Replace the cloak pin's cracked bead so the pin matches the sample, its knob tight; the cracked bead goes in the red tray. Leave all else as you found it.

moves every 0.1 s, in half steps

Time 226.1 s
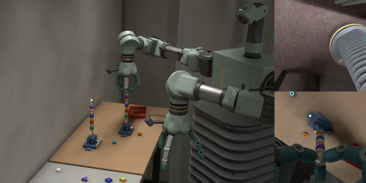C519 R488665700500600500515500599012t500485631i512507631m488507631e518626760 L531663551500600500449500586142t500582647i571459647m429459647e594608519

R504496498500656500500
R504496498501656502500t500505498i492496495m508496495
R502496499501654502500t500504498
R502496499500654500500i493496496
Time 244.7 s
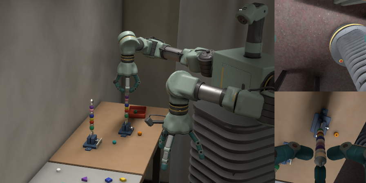C519 R488665700500600500593500464024t500480632i517510632m483510632e518627760 L531663551500600500449500586142t500582647i571459647m429459647e594608519

R504498500500352500500
R504498500500352500500
R504498500500352500500
R502496499500354500500
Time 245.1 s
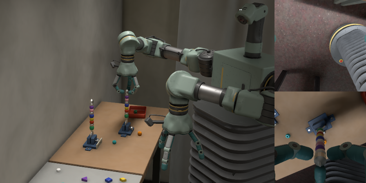C519 R488665700500600500595500532024t500480632i517510632m483510632e518626760 L531663551500600500449500586142t500582647i571459647m429459647e594608519

R502496499500354500500
R502496499500354500500
R504498498500352500500
R504498500500352500500
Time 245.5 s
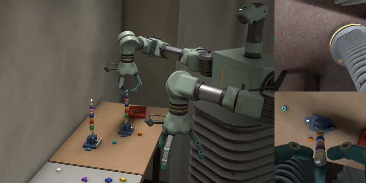C519 R488665700500600500535500594024t500480632i517510632m483510632e518626760 L531663551500600500449500586142t500582647i571459647m429459647e594608519

R504498500498352501500
R503496501498352501500
R503496501500352500500
R502496499501354502500
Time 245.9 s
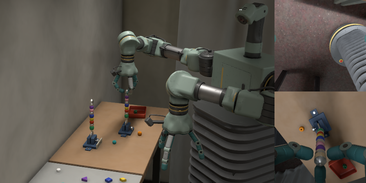C519 R488665700500600500458500591024t500480632i517510632m483510632e518625761 L531663551500600500449500586142t500582647i571459647m429459647e594608519

R502496499501354502500
R502498499500354500500
R504496500500352500500
R504498500500360500500
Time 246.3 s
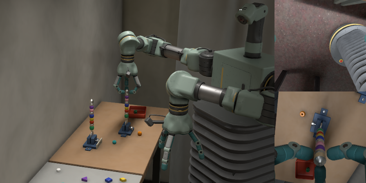C519 R488665700500600500406500534024t500480632i517510632m483510632e518625760 L531663551500600500449500586142t500582647i571459647m429459647e594608519

R504496500500396500500
hold
hold
R502498499500492500500
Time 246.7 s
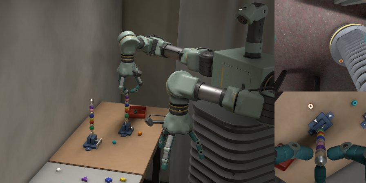C519 R488665700500600500401500490024t500480632i517510632m483510632e518624761 L531663551500600500449500586142t500582647i571459647m429459647e594608519

hold
hold
hold
R504496498500502500500t500505500i496498500m504498500
R504496498501504502500
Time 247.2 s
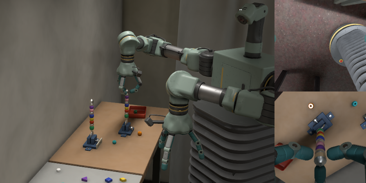C519 R488665700500600500401500489022t500481632i517510632m483510632e518624761 L531663551500600500449500586142t500582647i571459647m429459647e594608519

Rt500502500i498499500m502499500
R502496499501508502500t500502499i497498498m503498498
R503496501500542500500t500504497i493496495m507496495
R503498501500584500500t500506496i491495494m509495494
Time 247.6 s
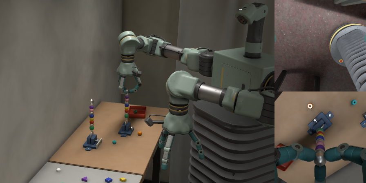C519 R488665700500600500400500494014t500484632i513507631m487508631e518624760 L531663551500600500449500586142t500582647i571459647m429459647e594608519

R503496501498620501500
R504496500498638501500t500506497
R504496498498644501500i491496495m508495495
R504496498500646500500t500506497
